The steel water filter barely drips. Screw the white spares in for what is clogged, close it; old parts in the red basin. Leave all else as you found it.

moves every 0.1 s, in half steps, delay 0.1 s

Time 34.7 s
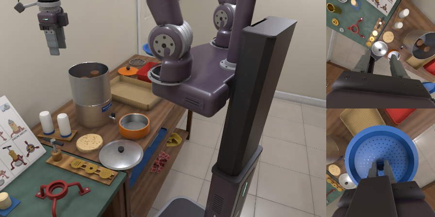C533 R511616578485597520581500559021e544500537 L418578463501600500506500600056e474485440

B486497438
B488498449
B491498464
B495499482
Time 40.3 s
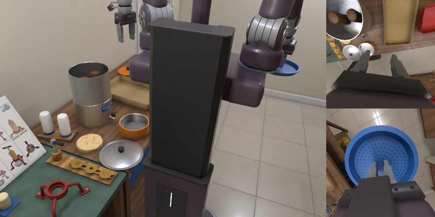C533 R644616532514597520582500443021e615500490 L456602553501600500564500577059e475489517

L414538447499466502500
L414538447499468502500
L413538448499468502500
L413538448499468502500
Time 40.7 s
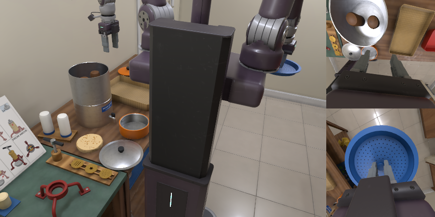C533 R644616532514597520582500443021e615500490 L438610542501600500543499590059e462494515

L413538448499470502500
L415538449500472504500
L419540451500474504500
L424544453499476502500
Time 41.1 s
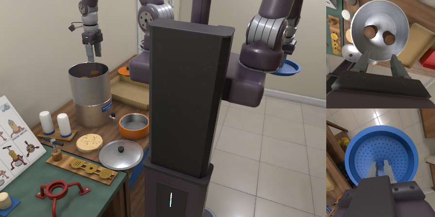C533 R644616532514597520582500443021e615500490 L420618532501600500523499597059e449502511

L445552466499484502500
L469558481499490502500
L486554492
L497542497
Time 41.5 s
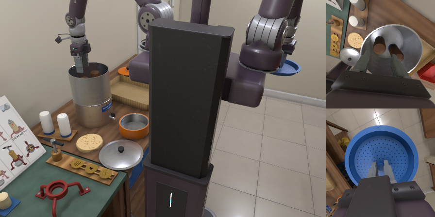C533 R644615532514597520582500443021e615500490 L410630526501600500512500599059e440513511

L501524498
L501510498
hold
hold
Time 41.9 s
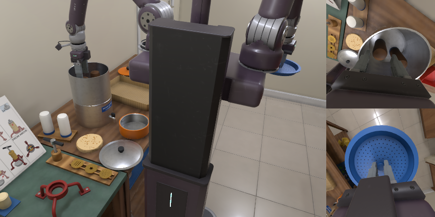C533 R644615532514597520582500443021e615500490 L410635526501600500512500599059e439515511

hold
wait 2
L502498501
hold
hold
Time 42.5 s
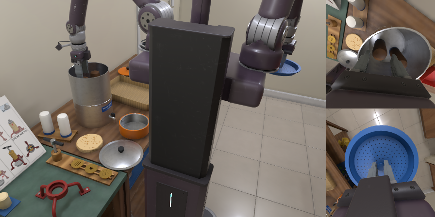C533 R644615532514597520582500443021e615500490 L410635527500600500512500599059e439515512

hold
L505514498
L508532497500502500500
L505538498
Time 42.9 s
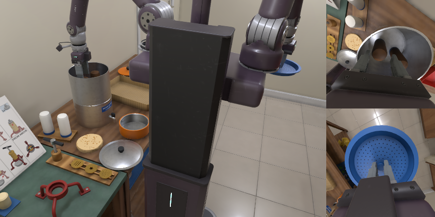C533 R644615532514597520582500443021e615500490 L411638526500600500513500599059e438518512

L503534497
L502520496
hold
hold
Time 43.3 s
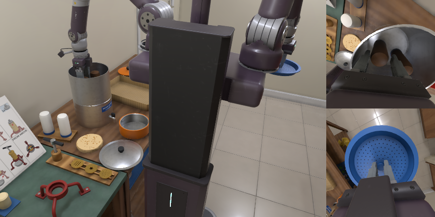C533 R644615532514597520582500443021e615500490 L411643526501600500513500599059e436522513

L503498499502500501484
hold
hold
hold
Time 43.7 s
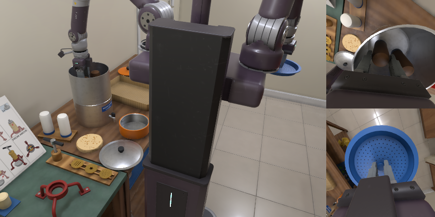C533 R644615532514597520582500443021e615500490 L411643526500600500513499599049e436522513

hold
hold
L501502498499500502490
L501506498
L501508498500494500500
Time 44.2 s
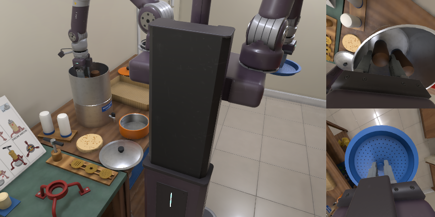C533 R644615532514597520582500443021e615500490 L411643526500600500513500599049e436522513

L501508498500488500500
L501508498500484500500
L501508498500484500500
hold
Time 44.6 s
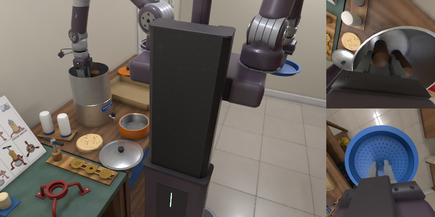C533 R644616532514597520582500443021e615500490 L411643526500600500505500600049e436522513

hold
hold
L501508498500466500500
L501508498500432500500
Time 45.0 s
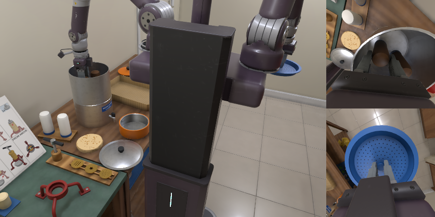C533 R644616532514597520582500443021e615500490 L411643526500600500495500600049e436522513

L501508498500410500500
L501508498501400498500
L501508498501394498500
L501508498503392499500
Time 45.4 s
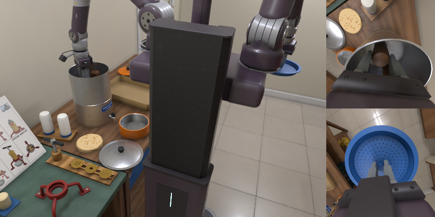C533 R644616532514597520582500443021e615500490 L411643527500600500439500580049e436522513

L502508496503394499500
L502506496503394499500
L502506496503392499500
L502506496503392499500
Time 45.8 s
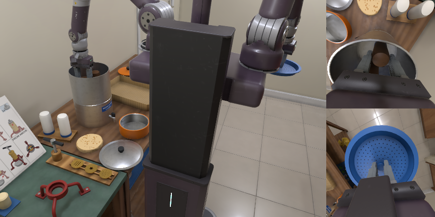C533 R644616532514597520582500443021e615500490 L411643527500600500400500504049e437522513

L502506496503394499500
L503504497501392498500
L503504497501392498500
L503504497503392499500
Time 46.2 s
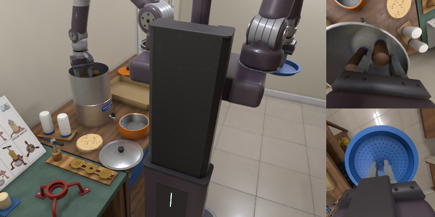C533 R644616532514597520582500443021e615500490 L411643527499600500426499433049e437522513

L503502497503394499500
L503502497503394499500
L503502497503392499500
L503502497504394500500
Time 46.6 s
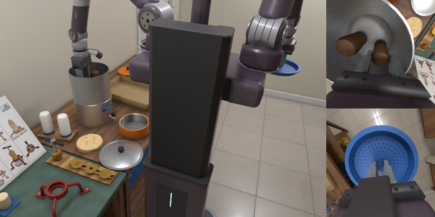C533 R644615532514597520582500443021e615500490 L411643526500600499494499400049e437522514

L503500497504394500500
L503500499504392500500
L504500500504392500500
L504498500506394500500
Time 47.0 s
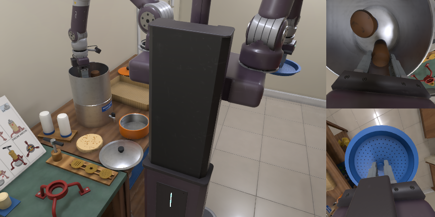C533 R644615532514597520582500443021e615500490 L411643526501600498566498425049e437522514

L503498499506394502500
L503496499504392502500
L503496499503394503500
L502496501503394503500
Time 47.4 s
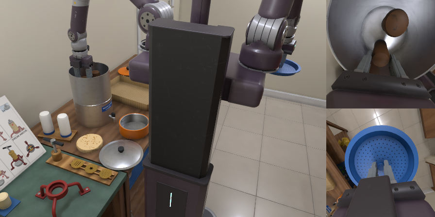C533 R644615532514597520582500443021e615500490 L411643526501600499600499493049e437522513

L500494500503394503500
L500494500501398503500
L500494500501422503500
L501494498501448503500
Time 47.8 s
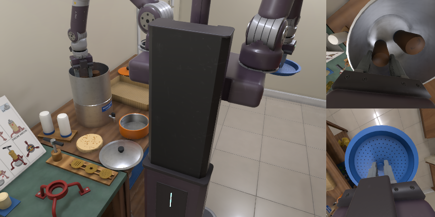C533 R644615532514597520582500443021e615500490 L411643526501600500584499555049e437522513

L501494498501472503500
hold
hold
L502498496500500500500
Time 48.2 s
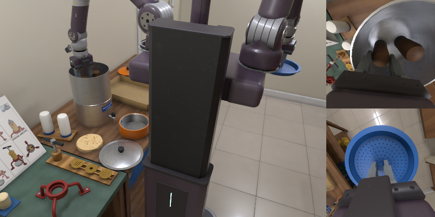C533 R644615532514597520582500443021e615500490 L411643527501600500573499569049e437522513

hold
hold
hold
L501496498499524502510
L501494498499550502509
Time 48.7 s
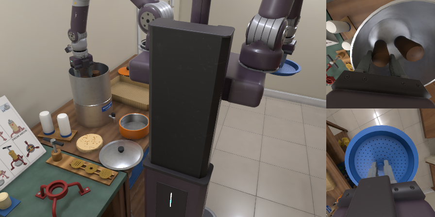C533 R644615532514597520582500443021e615500490 L411643527501600500574499568049e437522513

L501494498499576502500
L503496497499596502500
L501498498499604502500
L501500498500606500500
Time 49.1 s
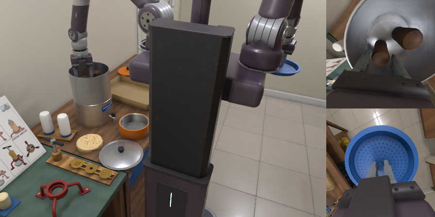C533 R644615532514597520582500443021e615500490 L411642527500600500599500514058e437521513

L502500496500604500500
L502498496500604500500
L501498498500606500500
L501498498499606502500
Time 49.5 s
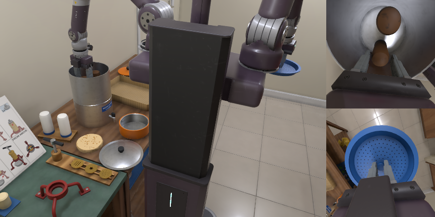C533 R644615532514597520582500443021e615500490 L411643526500600500586500449058e437521513

L502498496499606502500
L503498497500604500500
L501498498498604499500
L501500498499606502500
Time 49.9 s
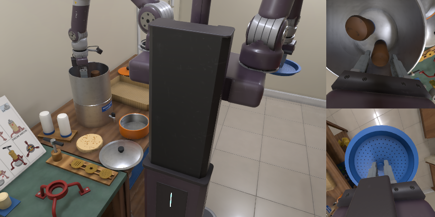C533 R644615532514597520582500443021e615500490 L411643526500600500526500403058e437521513

L501500498499606502500
L502498496500604500500
L501498498498606499500
L501498498499606502500
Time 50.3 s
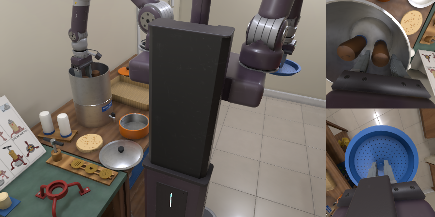C533 R644615532514597520582500443021e615500490 L411643527500600500451500413058e437522513

L501498498499606502500
L502498496500604500500
L502498496500604500500
L501498498499606502500
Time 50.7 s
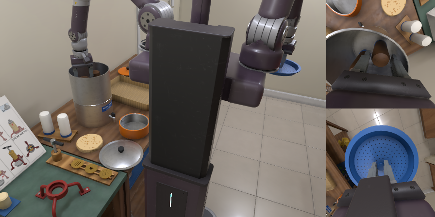C533 R644615532514597520582500443021e615500490 L411643526500600500402500482058e437522513

L501498498499606502500
L503498499499600502500
L501498498500576500500
L501498498500548500485
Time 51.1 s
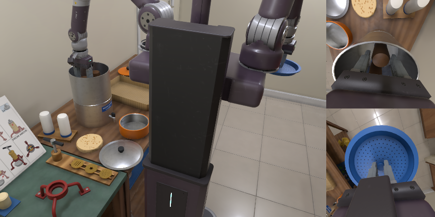C533 R644615532514597520582500443021e615500490 L411643527500600500415500553058e437522513

L502498496500524500500
L502498496500504500500
L503498497500472500500
L503498497500438500500
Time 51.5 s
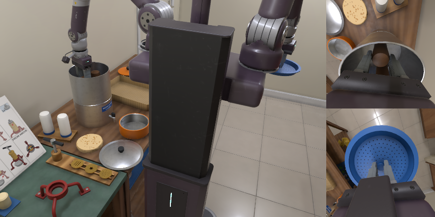C533 R644615532514597520582500443021e615500490 L411643527500600500423500563049e437522513

L503498497500412500490
L502498496500394500500
L502498496501388498500
L502498496503386499500
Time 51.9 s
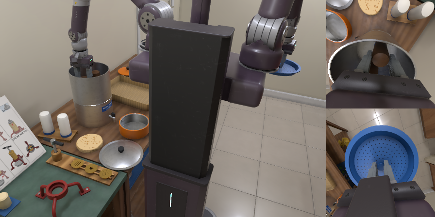C533 R644615532514597520582500443021e615500490 L411643527500600500401500512049e437522513

L503498497503388499500
L503498497503388499500
L502498496503386499500
L502498496503386499500
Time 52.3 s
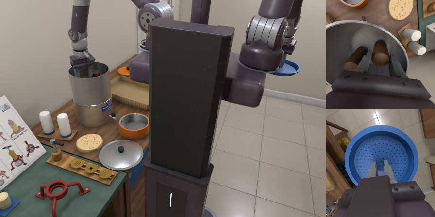C533 R644615532514597520582500443021e615500490 L411643527500600500424499435049e437522513

L503498497503386499500
L503498499503386499500
L501498498504386500500
L501498498504386500500
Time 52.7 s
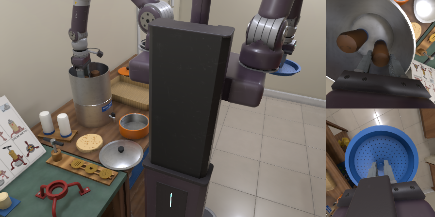C533 R644615532514597520582500443021e615500490 L411643527500600499497499400049e437522513

L501498498504386500500
L503498499504386502500
L503498499504386502500
L501498498504388502500
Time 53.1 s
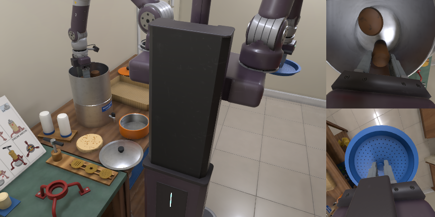C533 R644615532514597520582500443021e615500490 L411643526501600498579498439049e437522513

L501498498504386502500
L501496498503386503500
L501496498503386503500
L501496498503392503500
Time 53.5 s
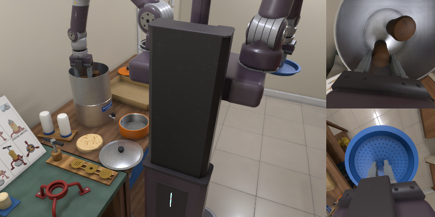C533 R644615532514597520582500443021e615500490 L411643526501600499598499518049e437522513

L501494498501416503500
L501494498501446503500
L500494500499472502500
hold
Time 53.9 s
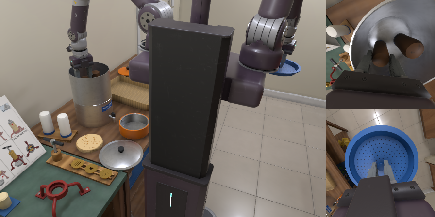C533 R644615532514597520582500443021e615500490 L411643526501600500575499566049e437521513

hold
hold
L501498498500500500500
hold
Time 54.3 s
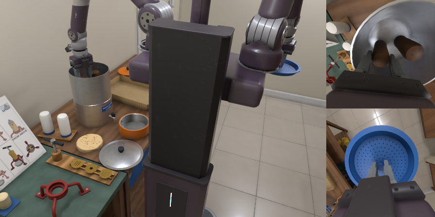C533 R644615532514597520582500443021e615500490 L411643527501600500574499568049e437522513

hold
hold
L501498498500500500500
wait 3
L501496498499524502510
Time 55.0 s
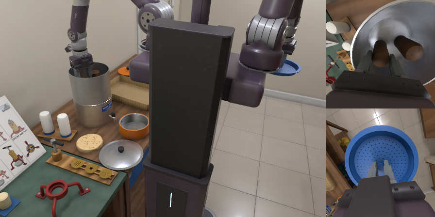C533 R644615532514597520582500443021e615500490 L411643527501600500574499568049e437522513

L501494498499550502509
L503496497499576502500
L503498497499594502500
L502498496499604502500
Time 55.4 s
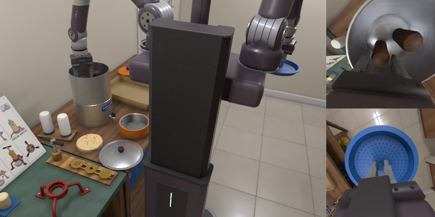C533 R644615532514597520582500443021e615500490 L411642527500600500597500523058e438521513

L502498496500606500500
L502498496500606500500
L501498498500606500500
L501498498500604500500
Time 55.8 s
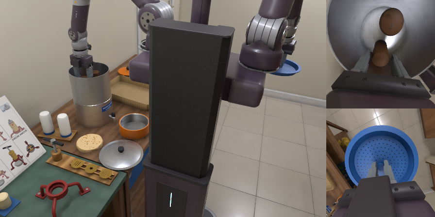C533 R644615532514597520582500443021e615500490 L411642526500600500585500447058e438521513

L501500498500604500500
L502500496499606502500
L503498497499606502500
L503498499500606500500
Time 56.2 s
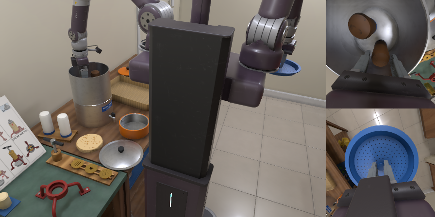C533 R644615532514597520582500443021e615500490 L411642526500600500524500403058e438521513

L501498498500604500500
L501498498499604502500
L501498498499606502500
L501498498497606501500
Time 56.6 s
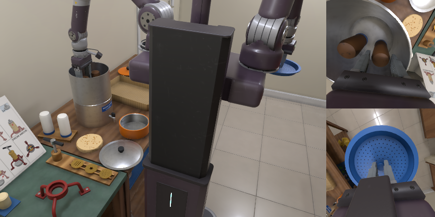C533 R644615532514597520582500443021e615500490 L411643527500600500449500414058e438522513

L502498496498606499500
L501498498500606500500
L501498498500606500500
L501498498499606502500
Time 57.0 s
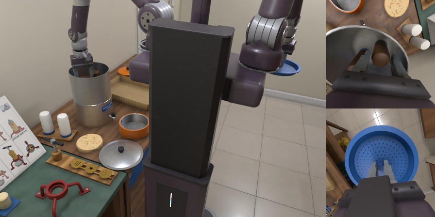C533 R644615532514597520582500443021e615500490 L411643527500600500403500474058e438522513

L502498496499606502500
L502498496499604502500
L501498498500600500500
L501498498500576500500
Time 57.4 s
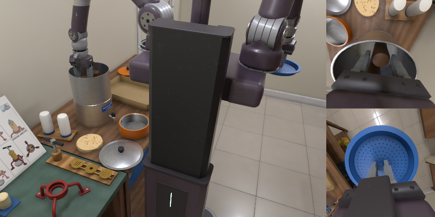C533 R644615532514597520582500443021e615500490 L411643526500600500408500540058e438522513

L501498498500548500485
L502498496500524500500
L501498498500504500500
L501498498500472500500
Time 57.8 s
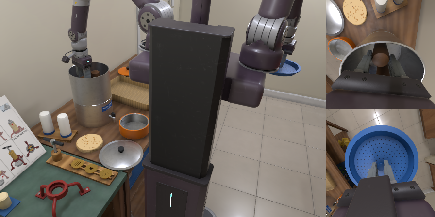C533 R644615532514597520582500443021e615500490 L411643527500600500425500566049e438522513

L501498498500440500500
L501498498500412500490
L501498498500394500500
L501498498502388501500
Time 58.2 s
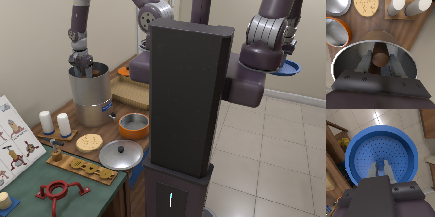C533 R644615532514597520582500443021e615500490 L411643527500600500401500514049e438522513

L502498496502386501500
L501498498503386499500
L503498499503386499500
L503498499503386499500
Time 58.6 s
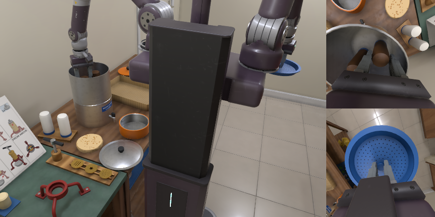C533 R644616532514597520582500443021e615500490 L411643527500600499423500436049e438522513

L503498499503386499500
L503498499502386501500
L503498499504388502500
L503498499504388502500
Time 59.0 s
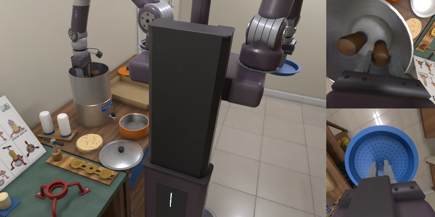C533 R644615532514597520582500443021e615500490 L411642526500600499496499400049e438522513

L503498499504388500500
L501498498504386500500
L503498499504386502500
L503498499504386502500
